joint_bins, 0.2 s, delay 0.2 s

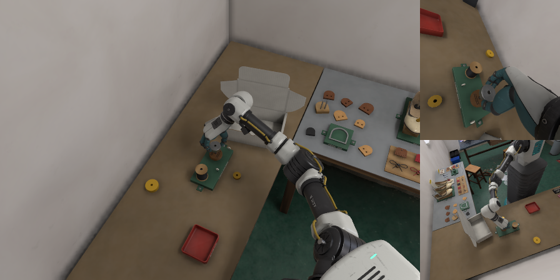R joints 33 60 64 82 -84 -56, 463 -588 917, 0 0 -100, 81 59 0, 36, tips 15 21 124, 24 72 125, 6 72 125, -10 40 60, -21 39 54. Torso joints 325. Base. Camera 204 145 2051, 21 -54 -82, -95 -30 -4

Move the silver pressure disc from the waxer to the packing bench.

109 139 150 150 129 120 57 128 128 128 128 128 128 128 128 128 128 129 127 128 128 128 128 128 128 128
